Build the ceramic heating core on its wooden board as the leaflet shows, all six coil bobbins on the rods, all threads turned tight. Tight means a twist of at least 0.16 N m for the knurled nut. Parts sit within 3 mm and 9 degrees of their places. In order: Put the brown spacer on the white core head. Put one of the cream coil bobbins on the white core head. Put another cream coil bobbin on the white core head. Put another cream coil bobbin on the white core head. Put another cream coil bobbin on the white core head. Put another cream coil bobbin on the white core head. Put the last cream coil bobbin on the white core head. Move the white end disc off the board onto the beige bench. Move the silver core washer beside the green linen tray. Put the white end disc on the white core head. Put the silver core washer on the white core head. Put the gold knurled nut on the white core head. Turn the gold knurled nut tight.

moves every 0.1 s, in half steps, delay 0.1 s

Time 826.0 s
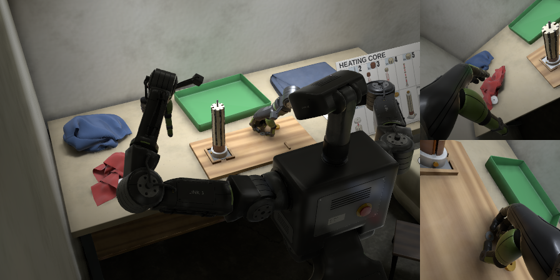C538 R538791627500600500417500555010t518529607i518564608m507543574r491540566l479539559e632731596 L456713544500600500537500407096t515512623i521394624m504394625r487393622l472396602e451694452

Rt500503500i501495500
Rt500504500i501495500
Rt500504500i500495500
Rt500504500i500495500
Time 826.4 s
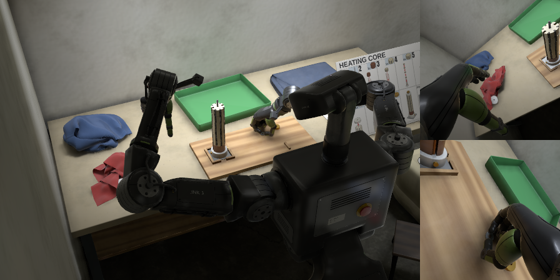C538 R538791627500600500417500555003t518533607i519557608m507543574r491540566l479539559e632731596 L456713544500600500537500407096t515512623i521394624m504394625r487393622l472396602e451694452

Ri501495500
Rt500503499i501496499
Rt500503499
Rt500504500
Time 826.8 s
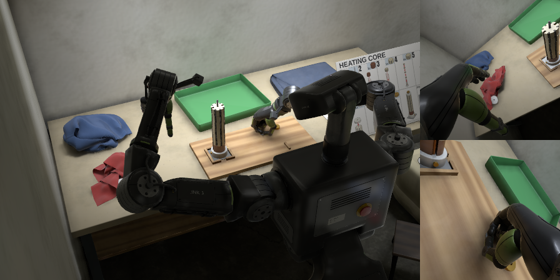C538 R538791627500600500417500555000t518536607i520552608m507543574r491540566l479539559e632731596 L456713544500600500537500407096t515512623i521394624m504394625r487393622l472396602e451694452

Ri500499500
Rt500504500
Rt500505499
Rt500502499i500498499
Rt500502498i500497498m500500498r499500498l500500498
R503496500
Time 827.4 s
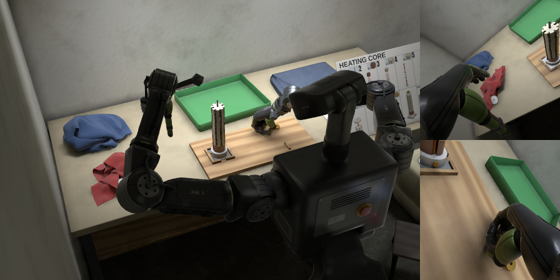C538 R538791627500600500417500555000t518540607i519552608m507543574r491540566l479539559e632731596 L456713544500600500537500407096t515512623i521394624m504394625r487393622l472396602e451694452

R503484500t500498500i500502500r500500498
R503472500t500490501i499512501m500500501r500500501l500500501
R501464498t499486500i498517500m499500502r500500502
R502462497i498516500l500500502e501476498
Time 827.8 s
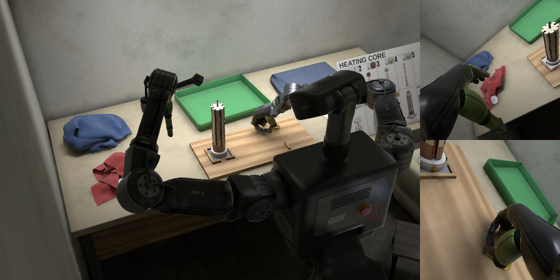C538 R538787627500600500417500555001t517535607i519558608m507543573r490540564l479539558e632730596 L456713544500600500537500407096t515512623i521394624m504394625r487393622l472396602e451694452

R504464498t500492500
R503468500t500496500
R501480498
hold
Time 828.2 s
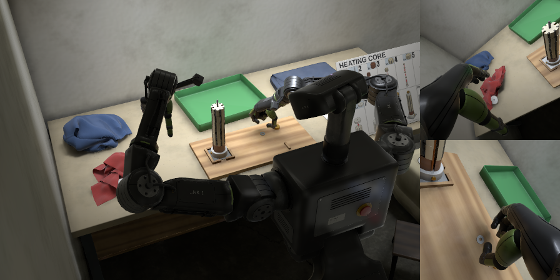C538 R538780627500600500417500555018t517524606i517570608m506544574r490540566l478539560e632726596 L456713543500600500537500407096t515512623i521394624m504394625r487393622l472396602e451694452

hold
R503514500
R503532500
R503542500
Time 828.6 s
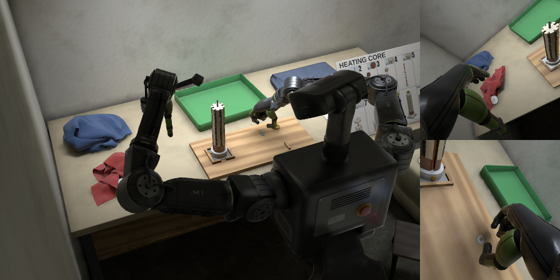C538 R538784627500600500417500555018t517524606i517570608m506544574r490540566l478539560e632727596 L456713543500600500537500407096t515512623i521394624m504394625r487393622l472396602e451694452

R501540498
R501530498
R504518498
R503506500
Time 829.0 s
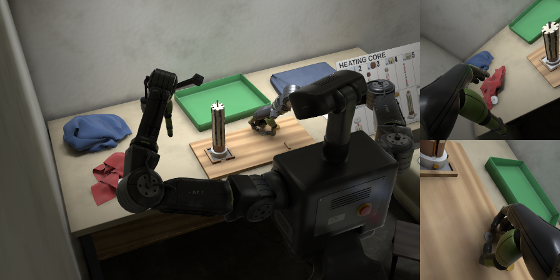C538 R538791627500600500417500555018t517524606i517570608m506544574r490540566l478539560e632731596 L456713544500600500537500407096t515512623i521394624m504394625r487393622l472396602e451694452

R503500500
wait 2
Rt500505500i500495500
hold
Ri501495500
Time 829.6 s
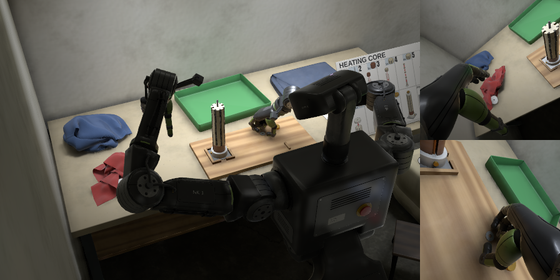C538 R538791627500600500417500555015t517526606i517568608m506544574r490540566l478539560e632731596 L456713544500600500537500407096t515512623i521394624m504394625r487393622l472396602e451694452

Rt501502500i501495500
Ri501495500
Rt500497500i500495500
Rt499496500i500495500
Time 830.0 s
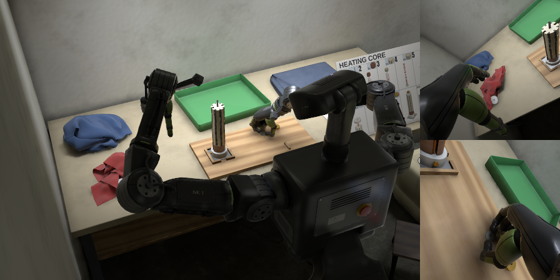C538 R538791627500600500417500555009t518529606i518562608m506543574r490540566l478539560e632731596 L456713544500600500537500407096t515512623i521394624m504394625r487393622l472396602e451694452

Ri500495500
Ri501495500
Ri501494500
Ri501494500
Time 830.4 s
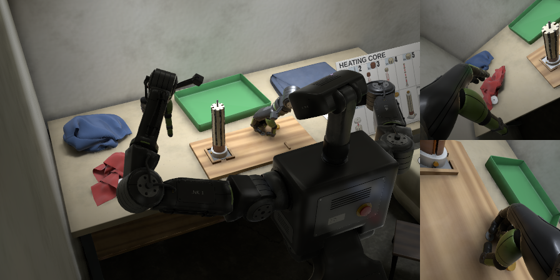C538 R538791627500600500417500555010t517525607i519556608m506543574r490540566l478539560e632731596 L456713544500600500537500407096t515512623i521394624m504394625r487393622l472396602e451694452

Ri500497499
Rt500504499i500498498m500500499r500500499l501500499
Rt501505500i500498499m500500501r500500501l501500500
Rt501505500i500498500
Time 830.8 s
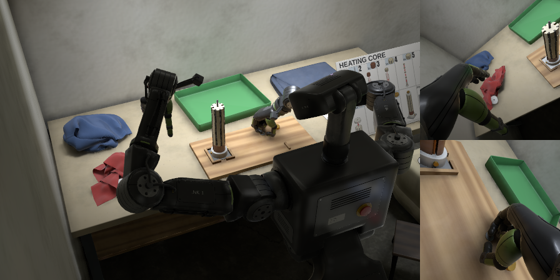C538 R538791627500600500417500555006t517527606i519553607m506543573r490540566l479539559e632731596 L456713544500600500537500407096t515512623i521394624m504394625r487393622l472396602e451694452

Rt501505500m500500501r500500501
Rt500505500
Rt500505500
Rt500505500
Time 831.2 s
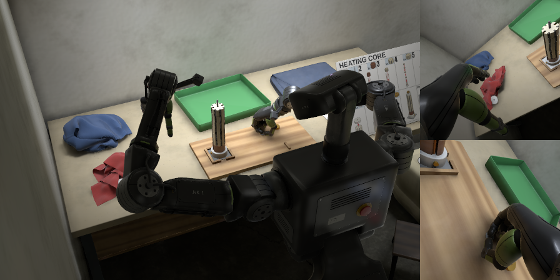C538 R538791627500600500417500555000t518534606i519552608m506543574r490540566l479539560e632731596 L456713544500600500537500407096t515512623i521394624m504394625r487393622l472396602e451694452

Rt500505500
Rt500505500
Rt500505500
Rt500505500
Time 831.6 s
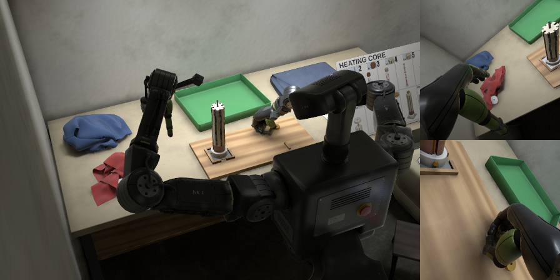C538 R538791627500600500417500555000t518539607i519552608m506543574r490540566l479539560e632731596 L456713544500600500537500407096t515512623i521394624m504394625r487393622l472396602e451694452

Rt500501499i500498499r500500499
Rt501502498i501496498m500500498r500500497l500500498
R503492500t500500498i500498498r500500498
R503480500t500494500i499507500m500500499r500500499l500500499
R501468498t499488500i498516500m500500501r500500501l500500501
